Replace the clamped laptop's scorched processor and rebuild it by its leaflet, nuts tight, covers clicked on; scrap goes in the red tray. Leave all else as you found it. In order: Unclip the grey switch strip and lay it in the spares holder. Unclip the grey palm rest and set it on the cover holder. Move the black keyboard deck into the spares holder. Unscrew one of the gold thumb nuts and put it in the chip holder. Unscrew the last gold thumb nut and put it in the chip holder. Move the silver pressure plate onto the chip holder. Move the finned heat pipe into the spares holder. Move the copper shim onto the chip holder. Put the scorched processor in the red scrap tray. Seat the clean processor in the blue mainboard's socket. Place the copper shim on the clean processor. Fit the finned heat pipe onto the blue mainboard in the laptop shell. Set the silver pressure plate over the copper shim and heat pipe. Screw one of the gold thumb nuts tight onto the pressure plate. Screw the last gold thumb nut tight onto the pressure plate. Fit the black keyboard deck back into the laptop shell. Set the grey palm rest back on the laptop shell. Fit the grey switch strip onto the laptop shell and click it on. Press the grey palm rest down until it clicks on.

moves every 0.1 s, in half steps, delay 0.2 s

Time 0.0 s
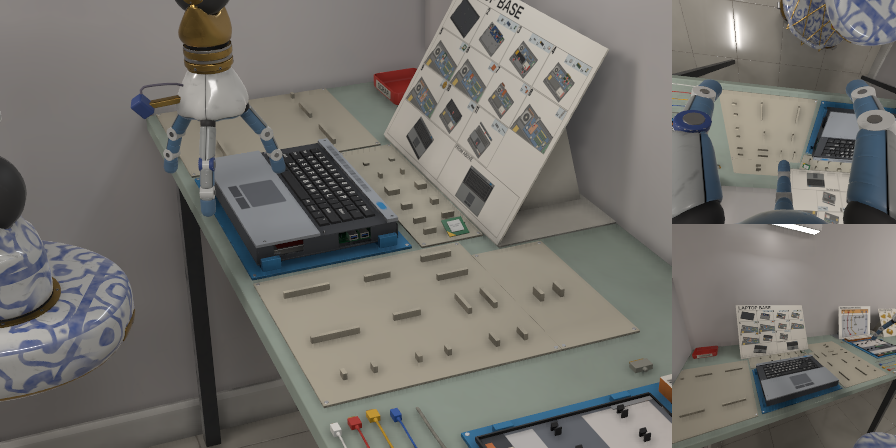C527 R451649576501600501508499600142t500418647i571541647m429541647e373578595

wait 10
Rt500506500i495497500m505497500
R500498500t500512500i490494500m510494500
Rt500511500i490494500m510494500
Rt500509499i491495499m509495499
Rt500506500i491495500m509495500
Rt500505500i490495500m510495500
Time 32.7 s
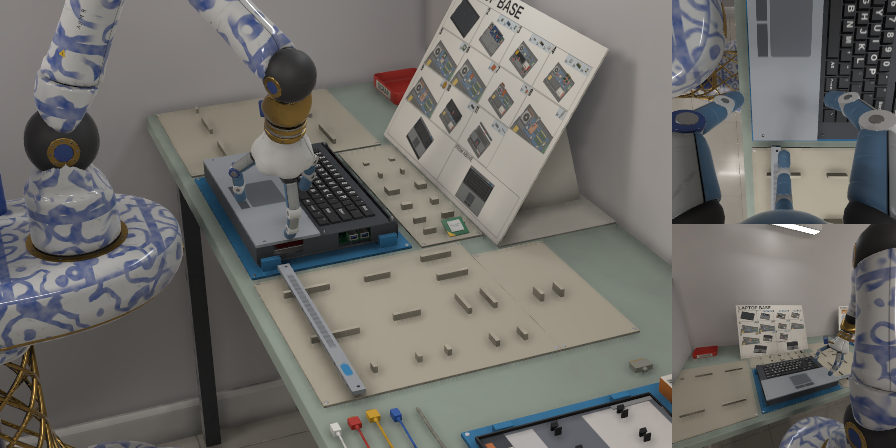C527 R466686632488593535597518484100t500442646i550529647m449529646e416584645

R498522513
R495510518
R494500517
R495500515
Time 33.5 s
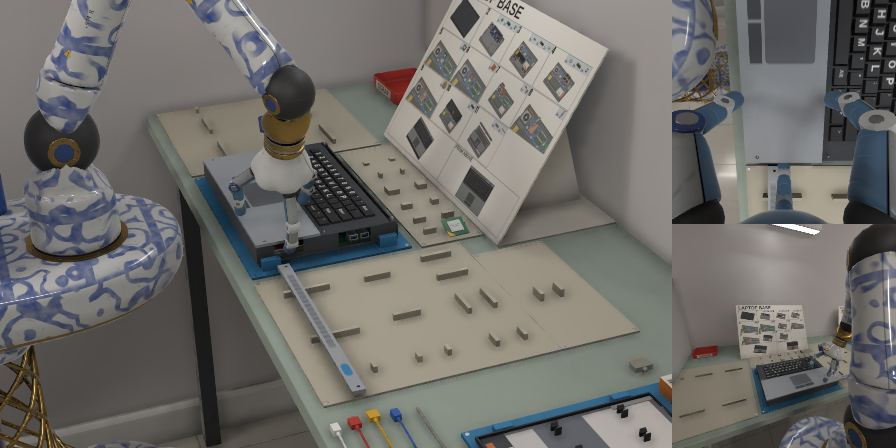C527 R465694636488593535597518484103t500442646i550529647m447531646e419585646

R499498502m506497501
R499496502m507496501
R499492502
R499490502m508495501
R499490502m508495501
R499492502m508495501
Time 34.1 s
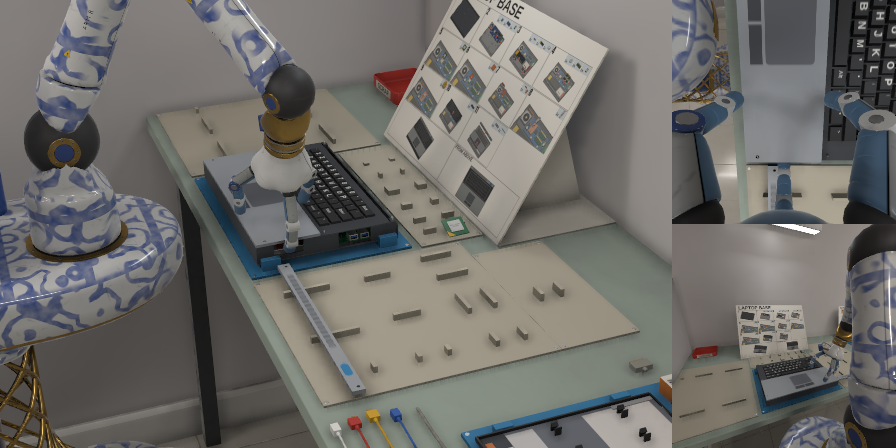C527 R465693637488593535597518484102t500442646i550529647m447531646e418585646

R500492500
Rm506496500
R499498502
Rm505497500
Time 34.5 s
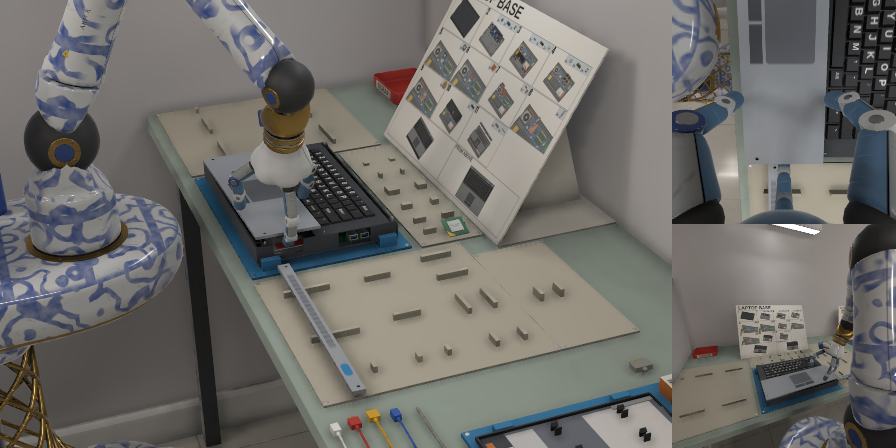C527 R465691637488593535597518484100t500442646i550529647m450529647e417584646

Rm504498500
Rm503499500
Rm502499500
Rm501499500
hold
Rm500499500
R501502498
R500504496m500499500
R501506494
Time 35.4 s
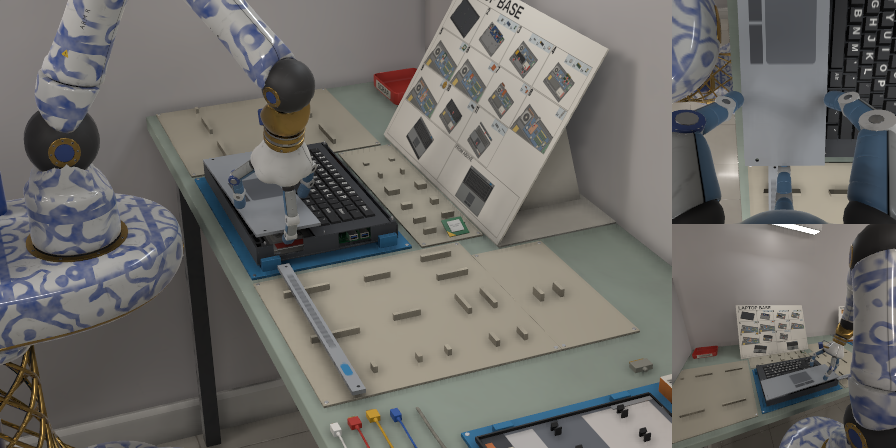C527 R465691637488593535597518484099t500442646i550529647m452528646e417584646

R502506492m499500500
R504504487m499501500
R507502481
R508498479m499501500
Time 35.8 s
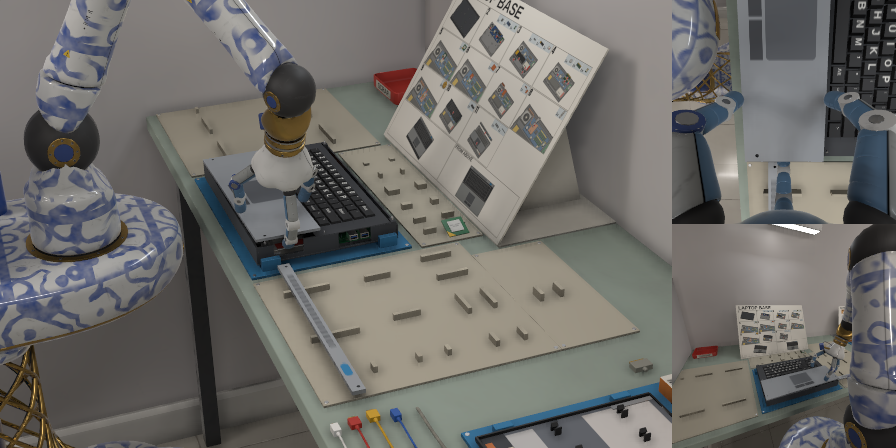C527 R466692635488593535597519484099t500442646i550529647m451528647e418585646

R507494481
R504478487
R502462496498498499500
R496470521494490495500
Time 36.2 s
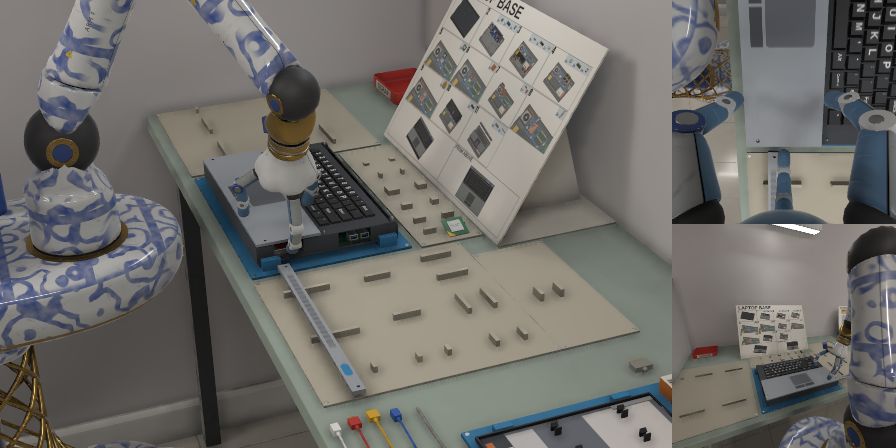C527 R467691631488593535597519484100t500442646i550529647m450528647e421586645

R493486546488482487500
R492496561486478484500
R489498562486476484500
R490498564486474484500
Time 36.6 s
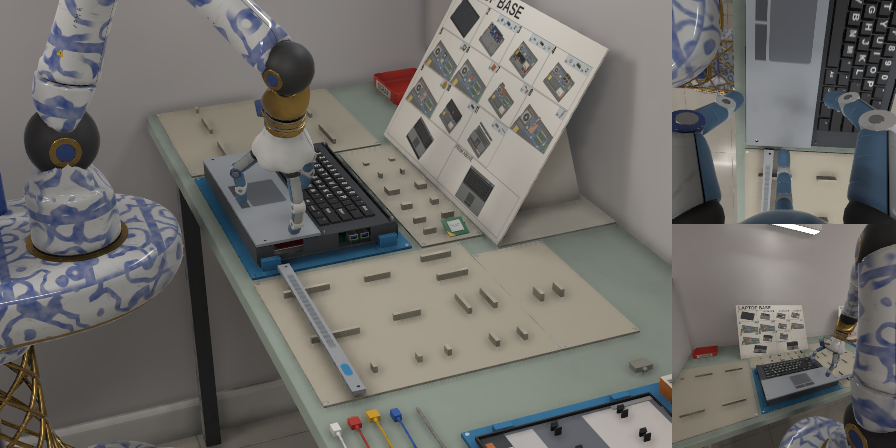C527 R466687637491595529599512492100t500442646i550529647m450529647e412583646

R490498564484474483500
R488500563484476483500
R488500563486476484500
R489500562486476484500
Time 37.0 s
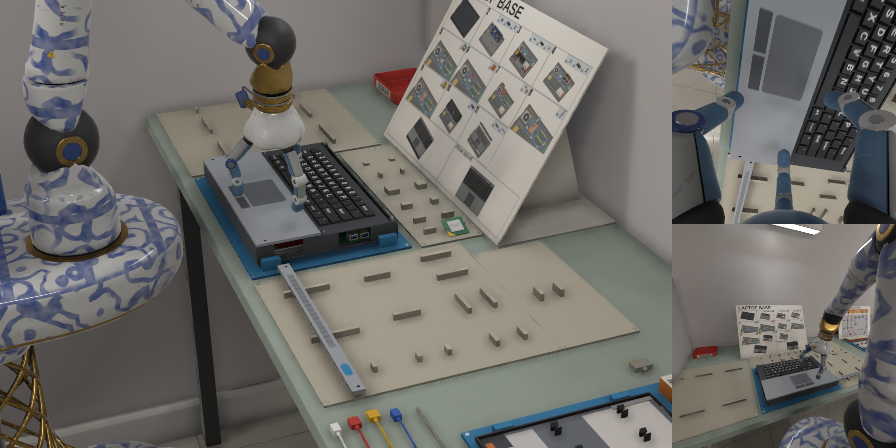C527 R464687650499599516600499510100t500442646i550529647m450529647e400579645

R489500557488478485500
R492500547491482487500
R494502535492486489500
R497504519496492496500
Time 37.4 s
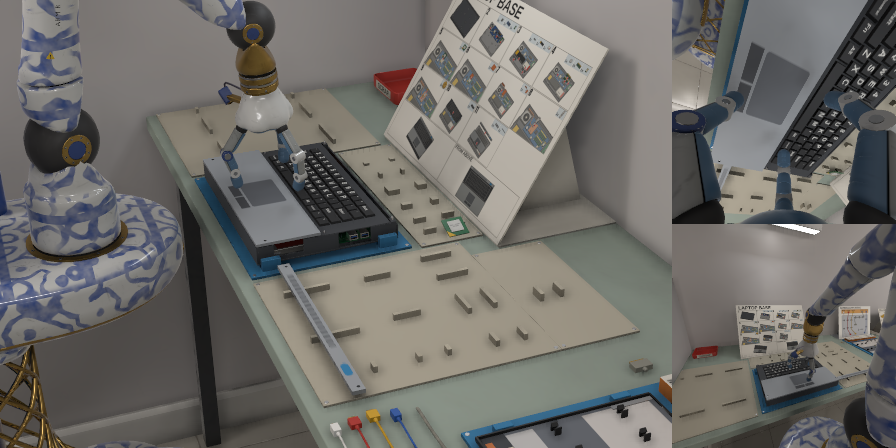C527 R462687663508599506596490527100t500442646i550529647m450529647e393578644

R498506508
hold
R498502499500500500500
hold
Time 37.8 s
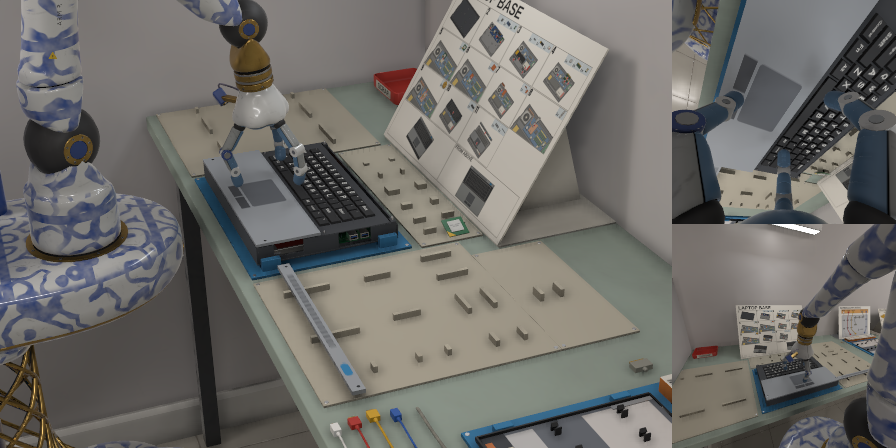C527 R462688666512599504594488532100t500442646i550529647m450529647e392578644

hold
Rt500490500
Rt500493501
Rt500490500
Rt500490500
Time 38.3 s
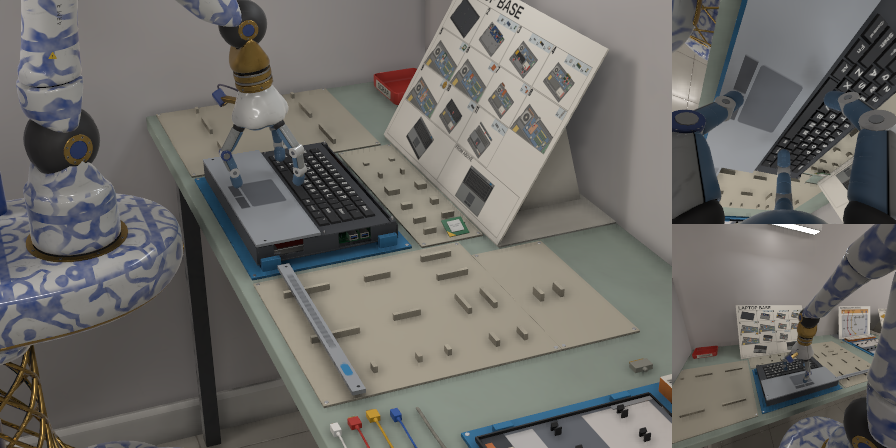C527 R462688666512599504594488532101t500440646i550529647m450529647e392578644

Rt500490499
Rt500491499
Rt500491498
Rt500492498
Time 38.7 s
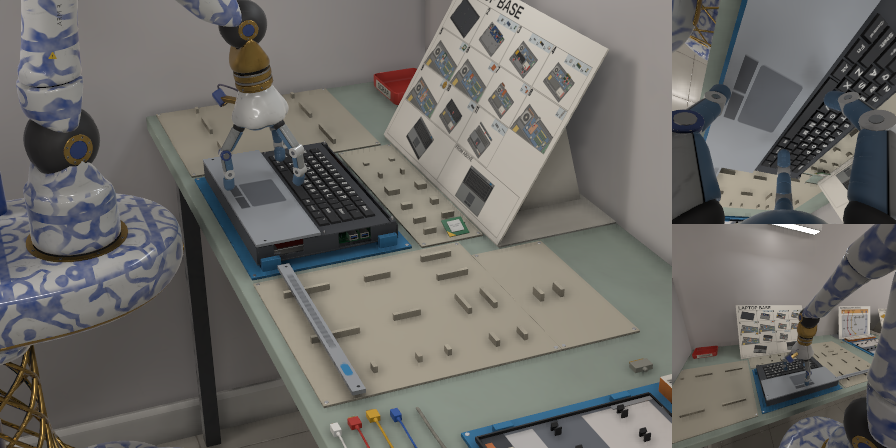C527 R462688666512599504594488532110t500426647i550529647m450529647e392578644

Rt500492498
Rt500493498
Rt500493498
Rt500493497
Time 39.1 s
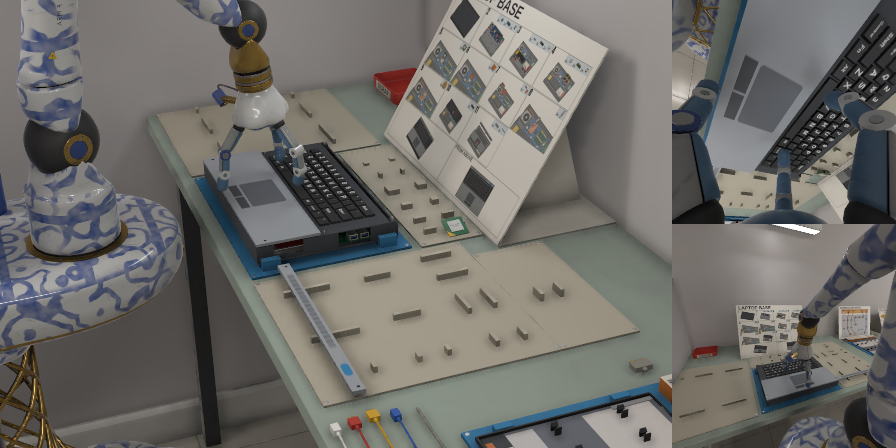C527 R462688666512599504594488532118t500415644i550529647m450529647e392578644

Rt500494497
R501510498
R501520498t500499499
R504526497
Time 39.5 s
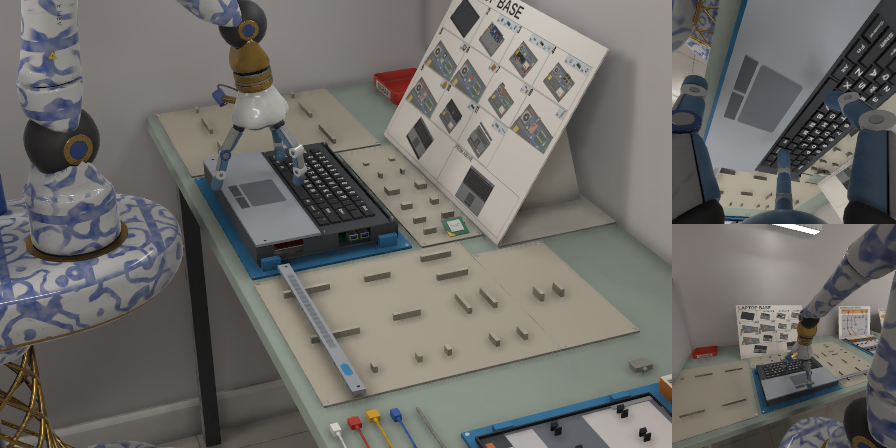C527 R462688666512599504594488532124t500406641i550529647m450529647e392578644

R502526496t500501500
R501522498t500501501
R498516499
R494508499
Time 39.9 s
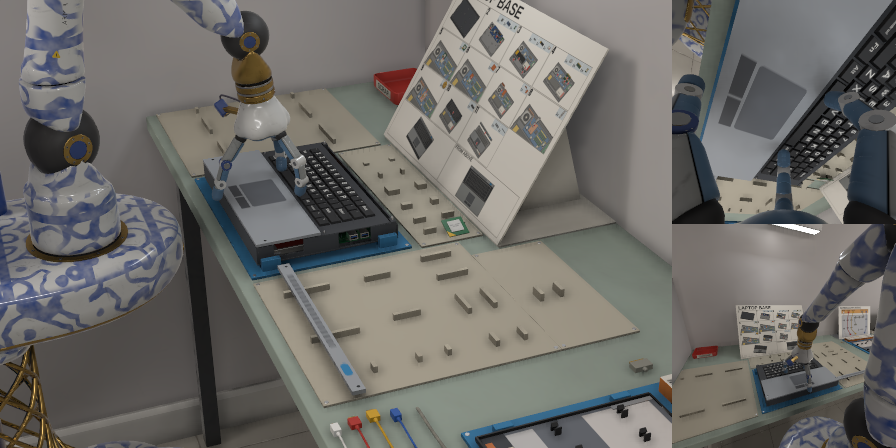C527 R462693665511599504594488532124t500405640i550529647m450529647e396579647

R488506496
R487504496
R487502496
R490502497i499497500m501497500
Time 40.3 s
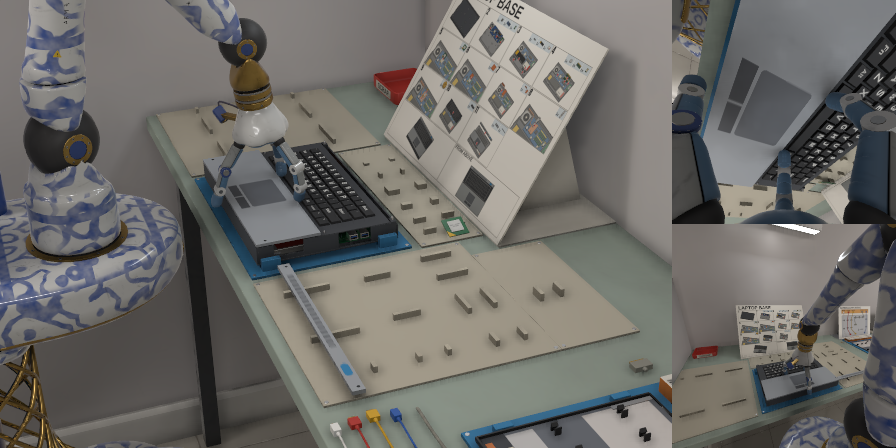C527 R461695665512599504594487532125t500406641i550531646m450530646e396579647

hold
hold
Rt500512504
Rt500514505i499495501
Rt500514504
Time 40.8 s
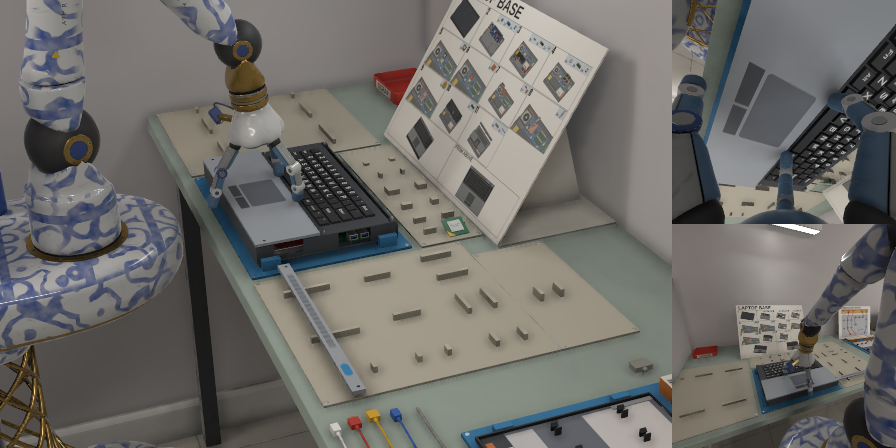C527 R460695665512599504594487532127t500406641i551533646m450533646e395579646

Rt500513502
Rt500512501
Rt500513500i498495500m502494500
Rt500517501
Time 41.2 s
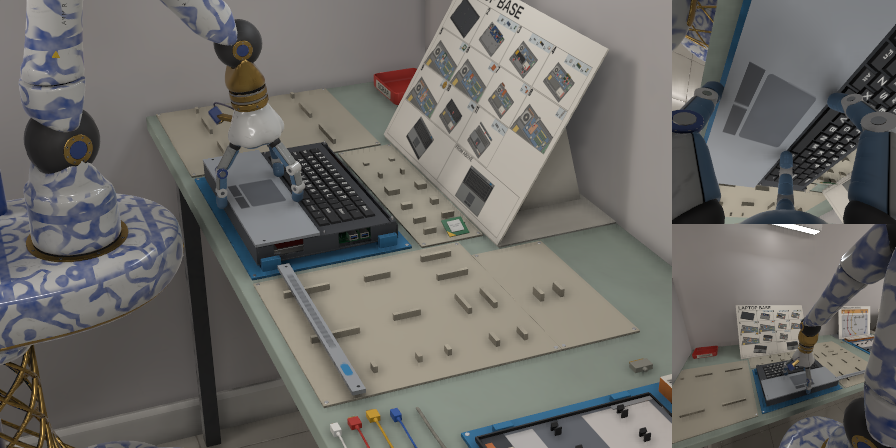C527 R460695665512599504594487532116t500423646i551533646m450533646e395579646

hold
Rt500509502
Rt500515503
Rt500520504
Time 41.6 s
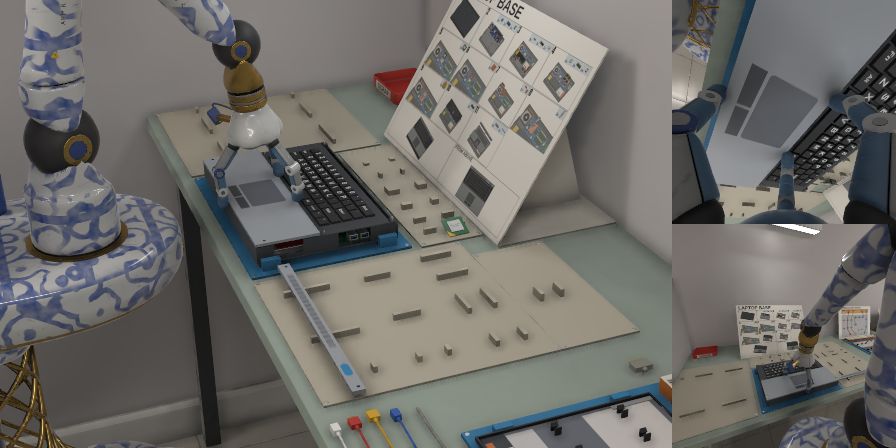C527 R459695665512599504594487532115t500426645i550535646m450535646e395579646

Rt500526504
Rt500529503
R502498501t500531502
R504496502
R504494500
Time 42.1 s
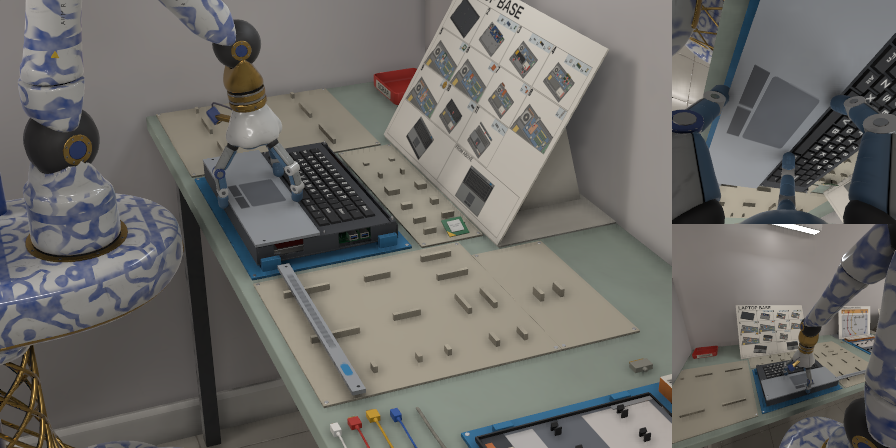C527 R459695664511599504594488532115t500429647i550537645m450537646e395579646

R504488500
R505470503
R505456507501502498500
R501466525500514500500
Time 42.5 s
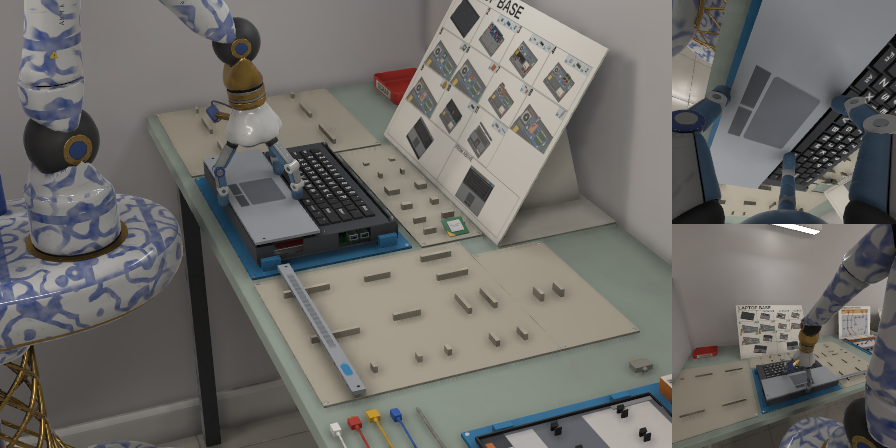C527 R459694664511599504594488532115t500431647i550539645m450539646e394579645

R501478547500528500500
R502490559500534500500
R499498560500536500500
R500500558500536500500
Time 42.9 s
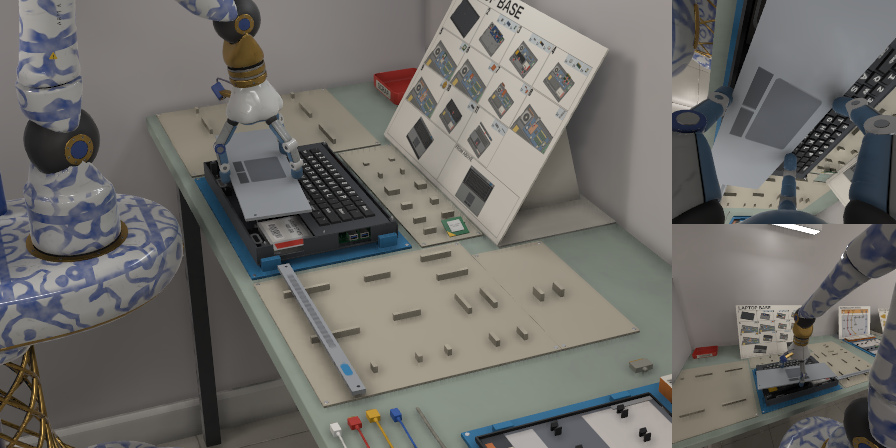C527 R459687671512599502597488519115t500432648i550541645m449540645e391578644

R500500558501536498500
R500500558503536499500
R499500560503536499500
R500500558502536501500
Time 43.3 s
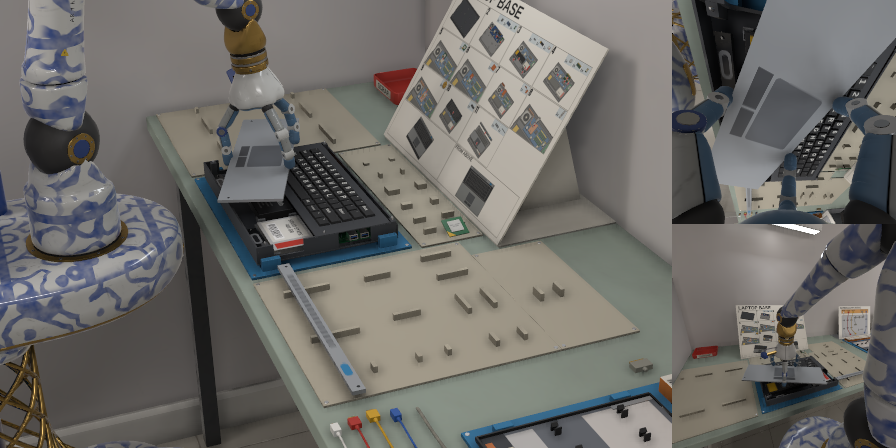C527 R459687684512599498599487492115t500432648i550541645m449540645e395579650

R500500558500534500500
R500500558501534498500
R500500558503536499500
R500500558503536499500
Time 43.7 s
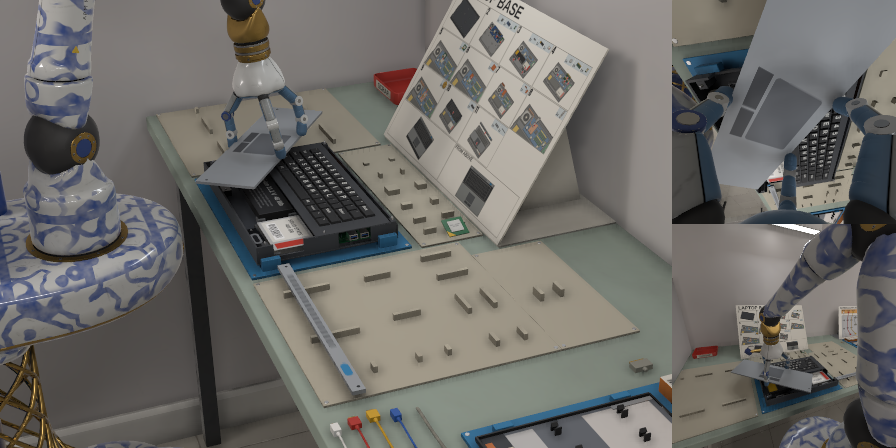C527 R459687695511599495594488469115t500432648i550541645m449540645e399580657

R500500558500536500500
R500500558500536500500
R500500558501534498500
R500500558503534499500e506518546
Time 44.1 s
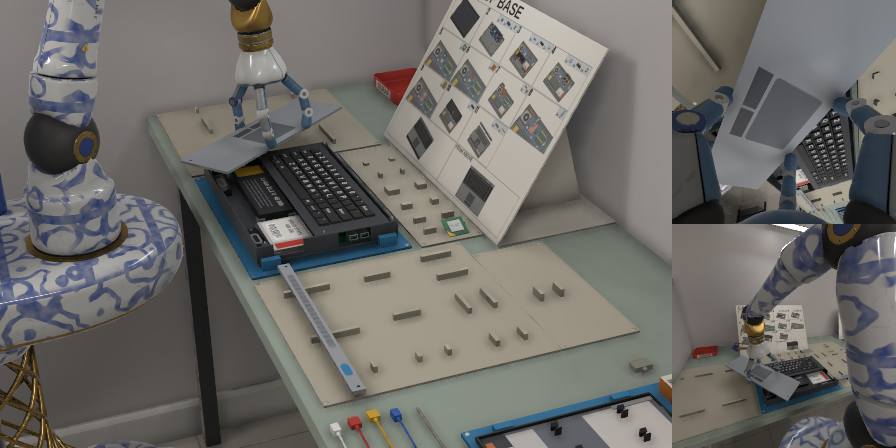C527 R459687709510599492580487441115t500432648i550541645m449540645e403583665

R500500558502536501500
R500500558500536500500
R502500559501534498500
R500500558501534498500
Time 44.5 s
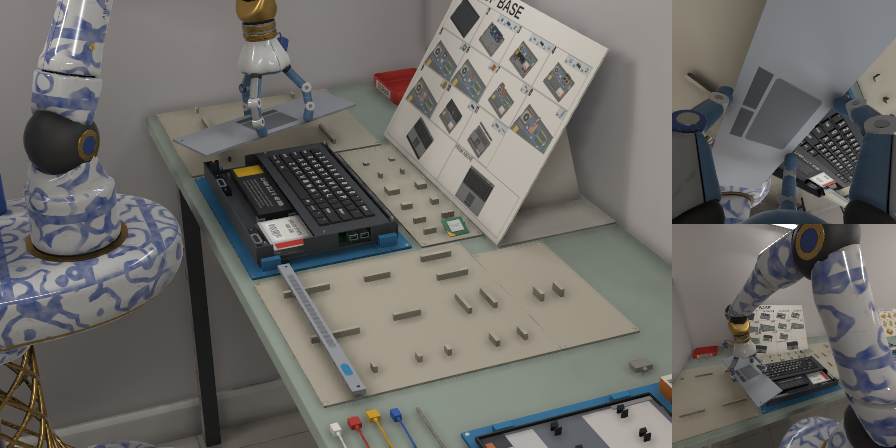C527 R459687722507599490561488422115t500432648i550541645m449540645e405587675

R500504554500534500500
R500524545502530501500
R501544534503522499500
R500544518
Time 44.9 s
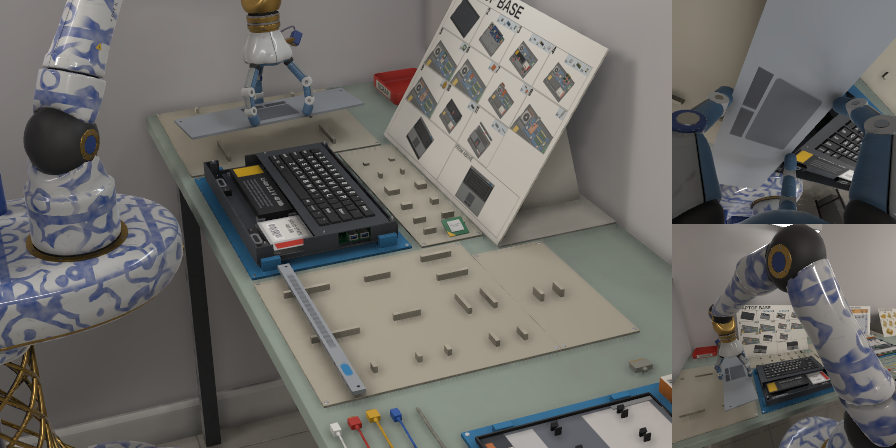C527 R459688734505599488539487409115t500432648i550541645m449540645e408593685

R499532506500502500500
R500516500
hold
R501500498503500499500
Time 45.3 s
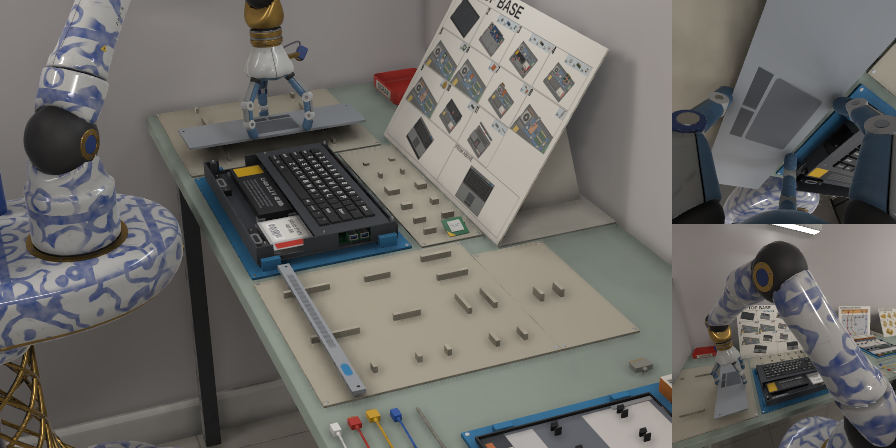C527 R460697737504599488533487406115t500432648i550541645m449540645e410598691

hold
hold
R498498499
hold
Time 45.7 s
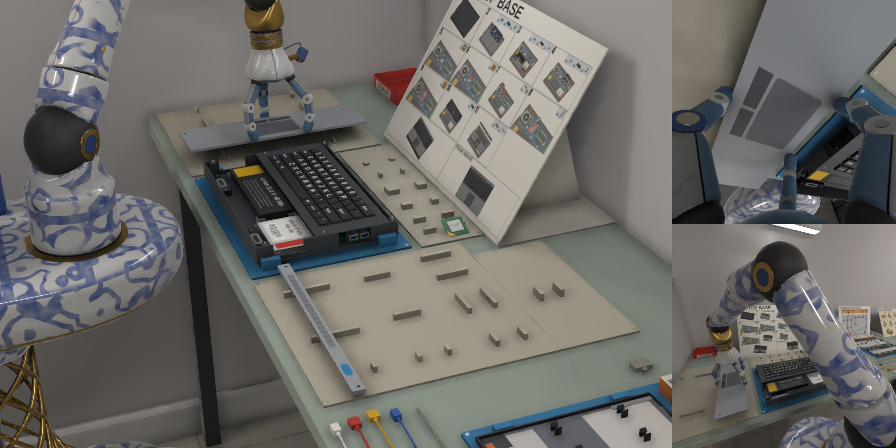C527 R460697737504599489532488406115t500432648i550541645m449540645e410598691

hold
R500512504
R498524508
R498524508
R498518504
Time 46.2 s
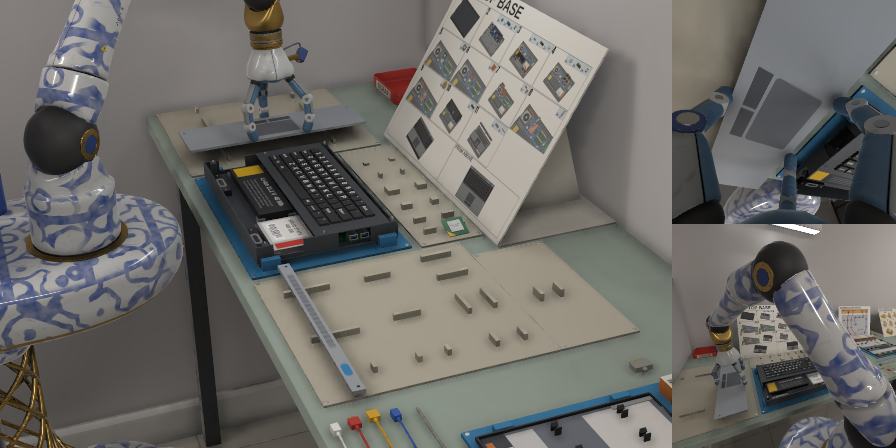C527 R460698737504599489532488406115t500432648i550541645m449540645e410598692

R500510500
hold
Rt500501498
Rt500499497
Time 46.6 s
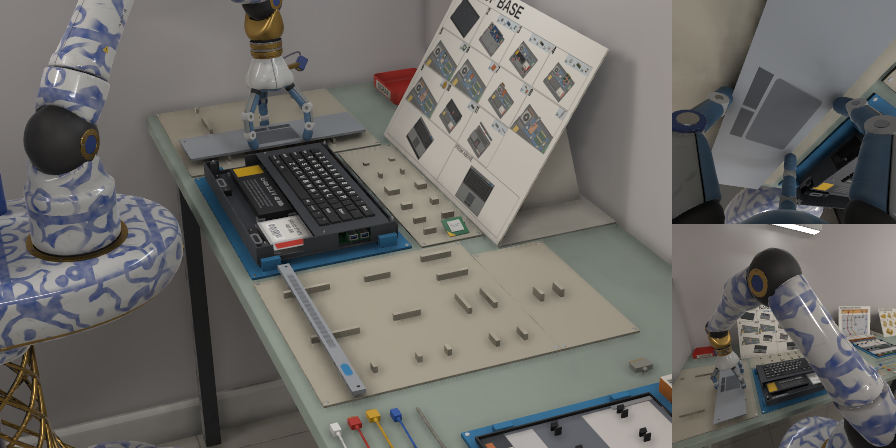C527 R459702739504599489533488406115t500432648i550541645m449540645e411600693

Rt500500497
Rt500507500
Rt500514503
Rt500521505
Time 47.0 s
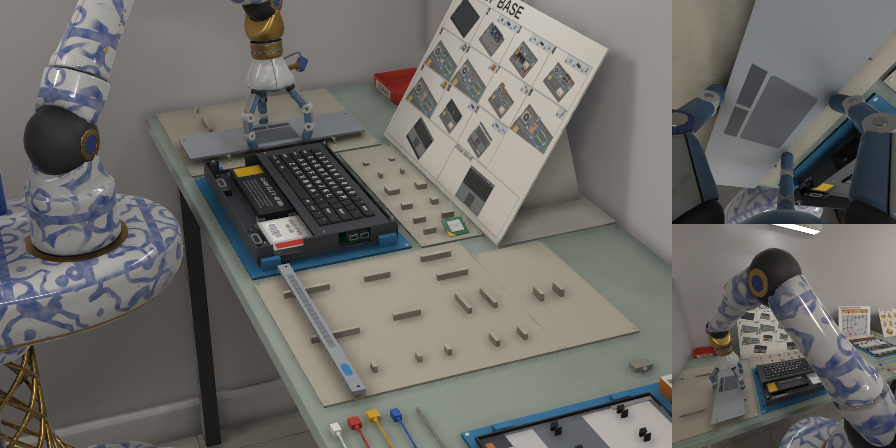C527 R459702738504599489532488406116t500425644i550535646m449534646e411600693

hold
Rt500509503
R500498500t500513503
Rt500502502i508505500m493504500
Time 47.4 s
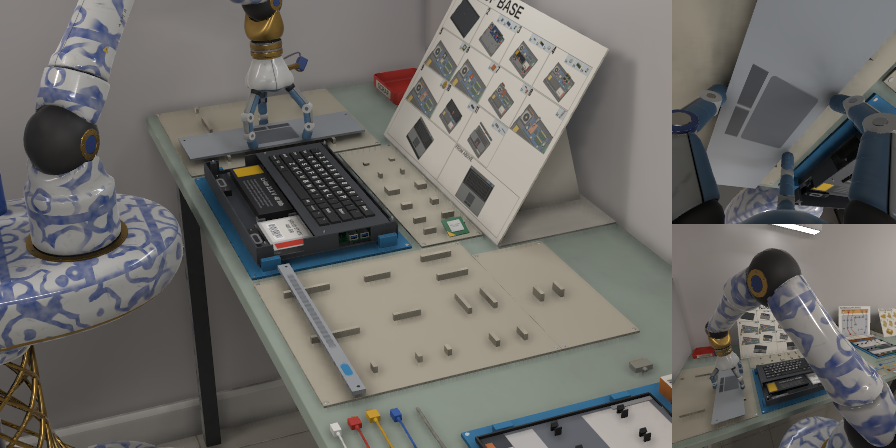C527 R459702739504599489533488406115t500428646i550536646m449536646e411600694

Rt500502503m494505501
Ri508506500m493505501
Rt500497501i507505500m493504500
R499502497t500491498i507504500m493504500
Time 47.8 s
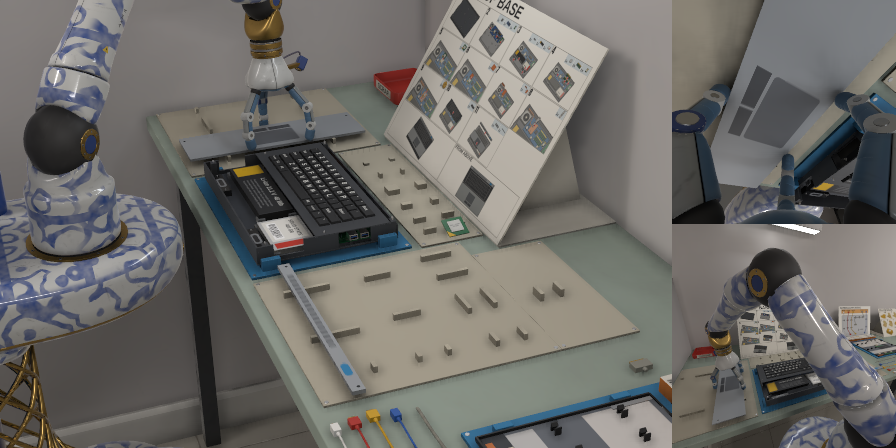C527 R459702739504599489533488406124t500427648i557540646m444540646e411600693

Rt500484494i507503499m493504499
R500502500t500478490i507503499m493504499
Rt500479488i507503498m493504498
Rt500502500i507501499m493501499
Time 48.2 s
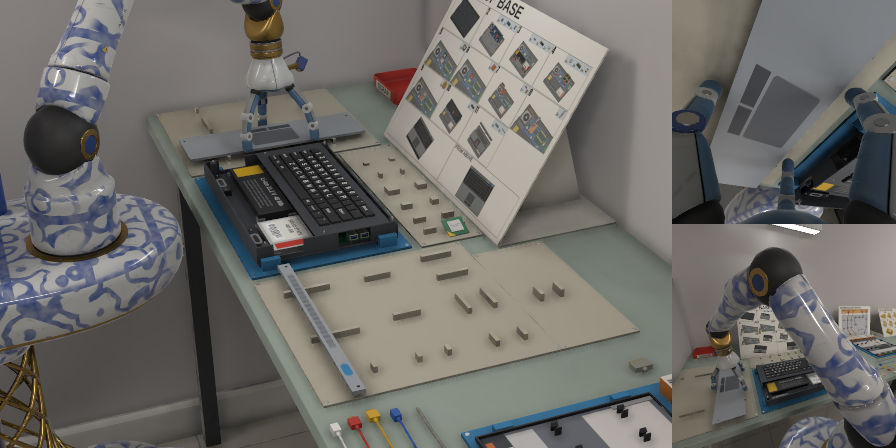C527 R459702738504599489533488406142t500415645i565545646m436545646e411600693

Rt500515506i505498499m494498499
Rt500518508i504497500
Rt500511505m498498500
Rt500506502i501498500m498499500
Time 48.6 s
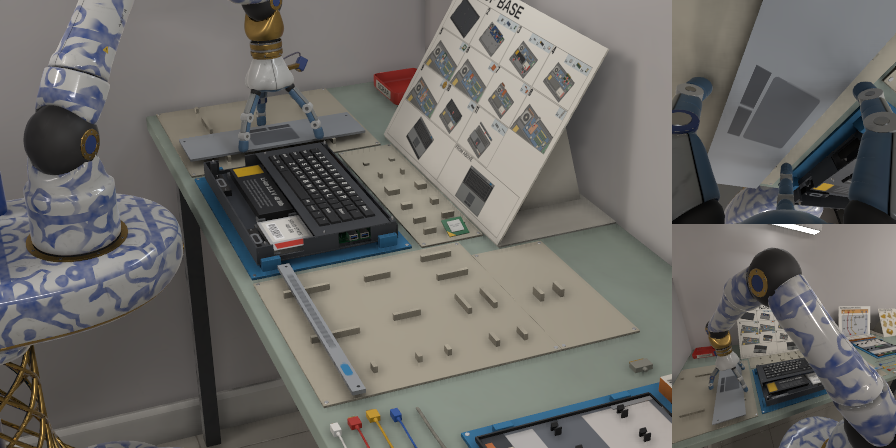C527 R459702738504599489533488406142t500415643i573546644m427545645e411600693

Rt500505501m499499500
R500494500
R500486500
R500482500
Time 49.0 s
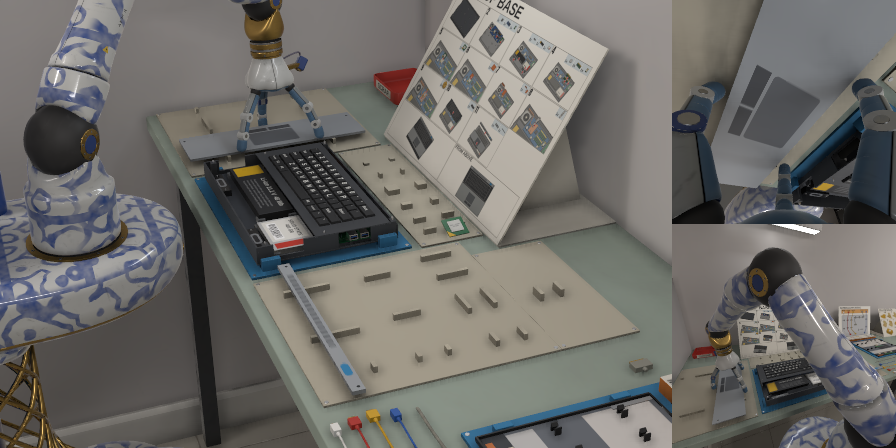C527 R459702738504599489533488406142t500423646i574544644m425544645e411600693

R500484500
hold
hold
hold
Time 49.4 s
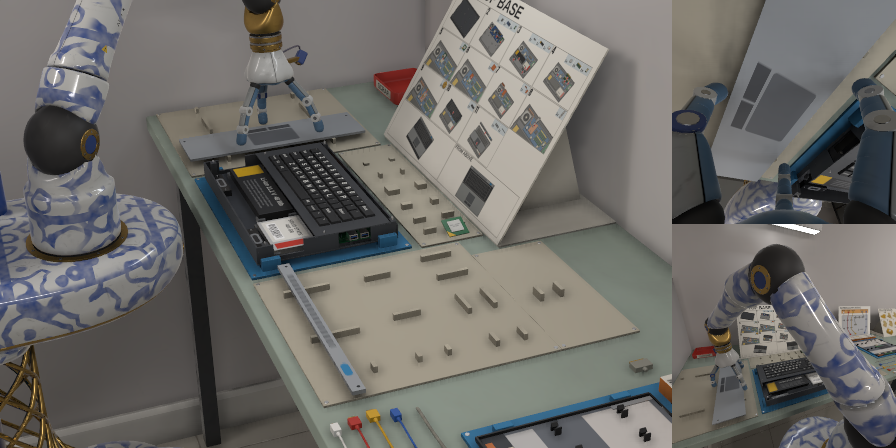C527 R459698738504599489532488406142t500424646i574543644m425544645e410599692

R500480500t500503500i491494502m509495502
R502460496500498500500m513492502
R510448476499484502500t500502500i492495502
R519448454501468503500i494497501m504497500
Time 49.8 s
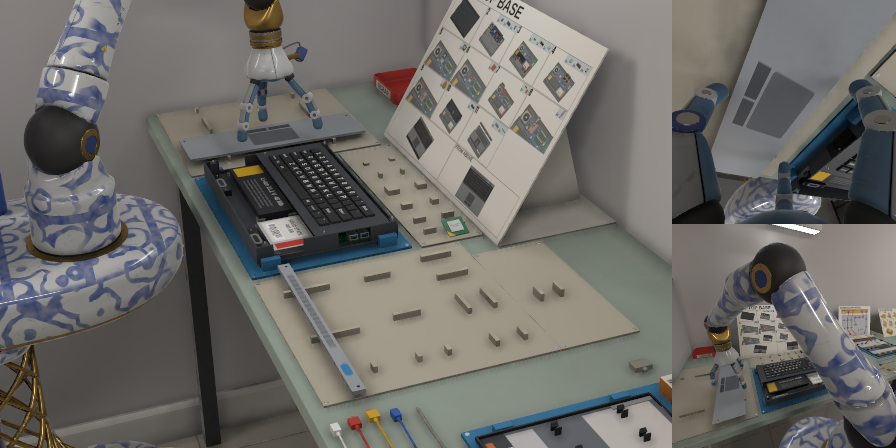C527 R459696738504599489533488406140t500426646i570540645m431541646e410598692

R531466430503452504500t500501500m501499500
R536488415502442505500i497498500
R538498407501438507500t500502501i494497501m507496501
R538498407502436505500t500512502i482489502m519489502
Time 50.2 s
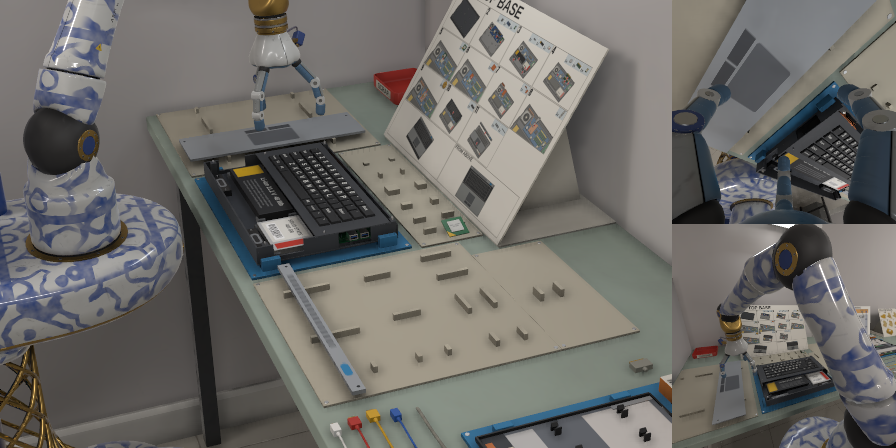C527 R464687727505600491557490419128t500428647i562536647m438536647e409592682

R538498407502436505500t500503501i496498501m503498501
R540498408502436505500t500497499i506503499m493504499
R540500408502436505500
R540500408502436505500
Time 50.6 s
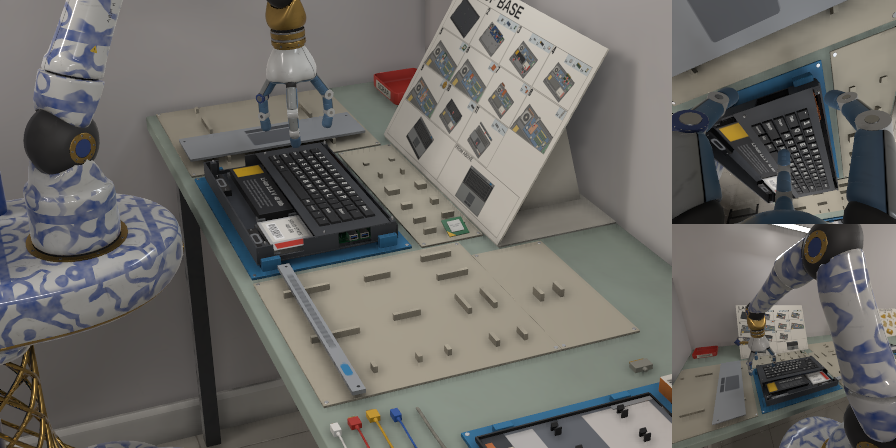C527 R472687707504600495589494454109t500434648i553531648m447530649e412587670

R538500407502436505500
R538498407502436505500
R535498417500442504500
R530500432501452503500
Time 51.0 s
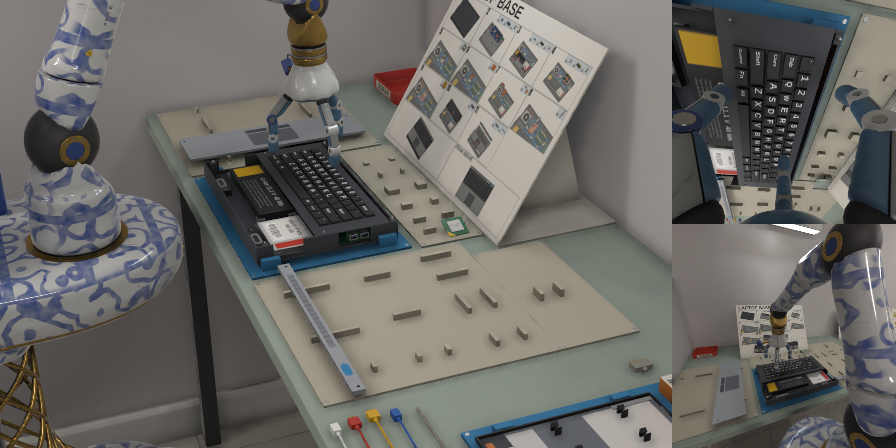C527 R480687687502600499600498500125t500429647i561535647m439535647e415585661

R519508454501468503500
R511512474499482502500
R504508491
R501502498500498500500
